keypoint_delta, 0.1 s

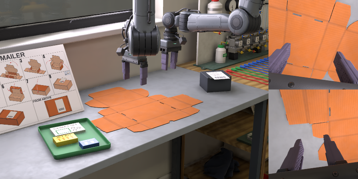R 149 511 1798, -6 100 -4, -75 -7 -66, 45. L -4 512 1625, 0 100 0, -66 0 75, 94. Base. Camera 659, 0 32 95, 100 1 0

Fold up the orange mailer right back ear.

R500500501501500499501500499 L500500500501500501501500501 B517535479
